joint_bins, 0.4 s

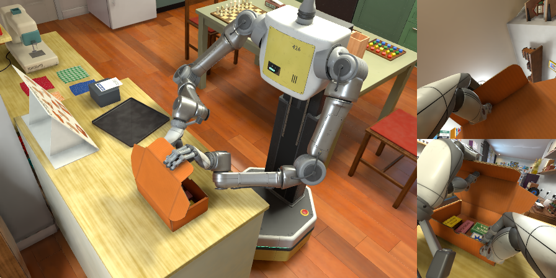R joints 30 34 -47 113 18 -64 72, 629 -69 68, 7 41 -91, 100 1 8, 0, tips 18 45 134, 26 59 136, 7 58 135, -12 47 60. L joints 30 16 -42 75 -106 -48 129, 730 22 208, 99 -11 -10, -10 0 -100, 0, tips 19 -54 129, 24 -67 135, 6 -67 136, -12 -67 133. Torso joints 790. Camera 1231 710 1096, -52 -53 -67, -74 68 4

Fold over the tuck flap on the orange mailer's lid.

128 128 128 128 128 128 128 0 127 127 129 127 127 128 128 128 128 128 128 128 129 127 127 123 124 124 132 0 128 128 128 128 128 128 128 128 128 129 126 129 128
